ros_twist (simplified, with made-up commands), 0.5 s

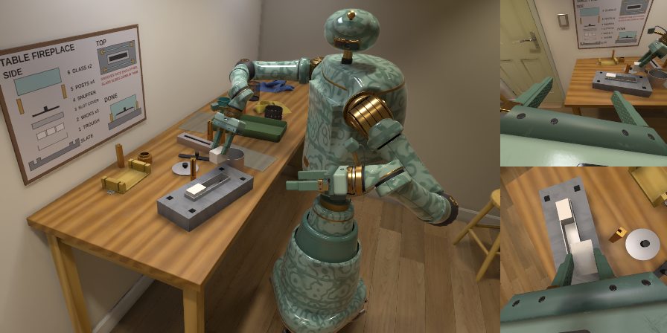R 486 15 162, 36 33 -87, 67 -74 0, 37. L 327 451 301, 87 -42 -26, -49 -83 -29, 110. Base. Camera 572 1169 761, -15 -85 -50, -99 14 6

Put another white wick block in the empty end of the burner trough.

right_twist: {linear: {x: -0.002, y: 0.077, z: -0.053}, angular: {x: 0.00, y: 0.00, z: 0.07}}
right_gripper: {position: 0.029}
left_twist: {linear: {x: 0.000, y: 0.000, z: 0.000}, angular: {x: 0.00, y: 0.00, z: 0.00}}
left_gripper: {position: 0.110}
cmd_vel: {linear: {x: 0.000, y: 0.000}, angular: {z: 0.000}}
